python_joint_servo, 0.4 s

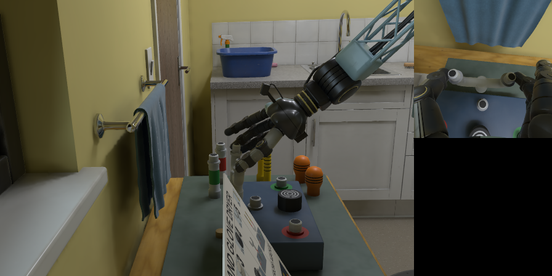R joints -55 48 -55 124 -12 -23 145, 795 45 232, 78 -20 -60, -25 -97 0, 122, tips 0 -76 176, 30 105 172, 0 70 179, -30 102 172. Torso joints 523. Camera 1135 986 577, -25 -92 -29, -96 27 -3
arm.servo_j([-0.957, 0.834, -0.953, 2.159, -0.206, -0.400, 2.528])
arm.gripper.move(0.122)
arm.move_thumb(0.000, -0.076, 0.176)
arm.move_index(0.030, 0.105, 0.172)
arm.move_middle(0.000, 0.070, 0.179)
arm.move_ring(-0.030, 0.102, 0.172)
torso.move(0.523)

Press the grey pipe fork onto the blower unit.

arm.servo_j([-1.016, 0.737, -0.970, 2.216, -0.210, -0.280, 2.515])
arm.gripper.move(0.107)
arm.move_thumb(0.000, -0.040, 0.177)
arm.move_index(0.030, 0.104, 0.173)
arm.move_middle(0.000, 0.016, 0.173)
arm.move_ring(-0.030, 0.095, 0.176)
